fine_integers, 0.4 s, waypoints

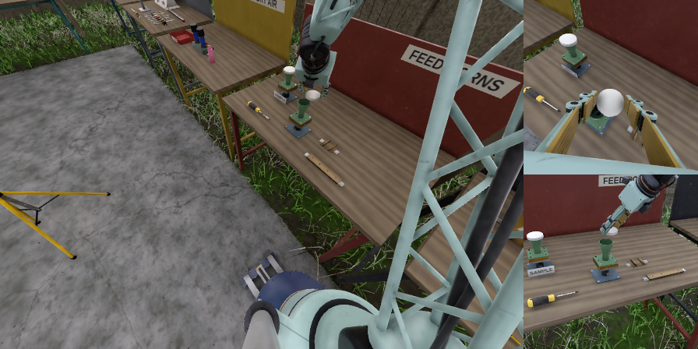R 838 372 241, 61 1 -79, 4 -100 1, 69. Camera 42 242 710, 49 25 -84, 45 -89 0
83832,37170,24110,29707,595,10117,6894

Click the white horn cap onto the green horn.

83233,39408,24754,29938,1058,10197,6316
